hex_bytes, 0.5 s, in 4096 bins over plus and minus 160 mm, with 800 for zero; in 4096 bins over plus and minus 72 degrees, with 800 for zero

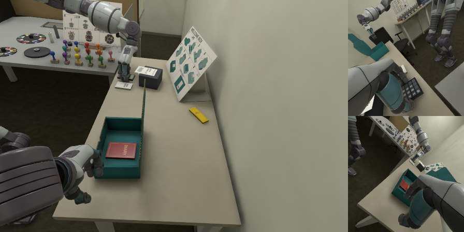R -168 488 248, 17 99 1, -6 0 100, 50, tips 22 23 153, 29 93 154, 6 93 154. L -222 614 1010, 0 100 0, 15 0 99, 53, tips 22 -19 153, 30 -92 154, 6 -92 154. Base. Camera 1384, 7 67 74, 99 -11 0

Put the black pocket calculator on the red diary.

80080080080080080094F8008008008008008008008008007F47F44B68018027F1AE7800800800800800800800800800800800800
